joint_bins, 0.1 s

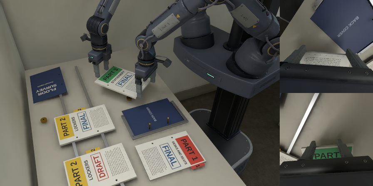R joints 16 46 10 90 -40 47 -96, 518 -282 831, 1 -2 -100, -91 -42 0, 58. L joints -32 61 5 91 -31 45 -4, 421 -74 827, 0 2 -100, 91 42 1, 110. Torso joints 518. Base. Camera 938 590 1510, -45 -62 -65, -81 59 0

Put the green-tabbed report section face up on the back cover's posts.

122 133 132 125 125 131 120 133 123 122 122 141 131 120 146 255 128 128 128 128
